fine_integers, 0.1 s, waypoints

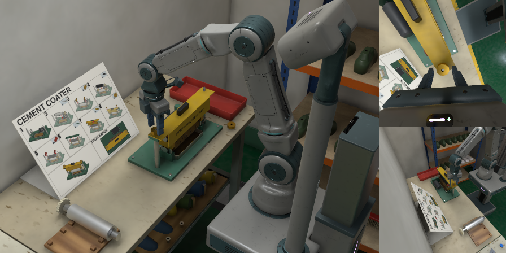R 483 56 193, 0 0 -100, -94 33 0, 46. Base. Camera -352 1030 1208, 46 -64 -62, -81 -59 1
48305,5637,19317,18096,-25637,9,4577,0,0,0

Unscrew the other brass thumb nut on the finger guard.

48279,5653,18456,18123,-25629,-63,4577,17,-2,9
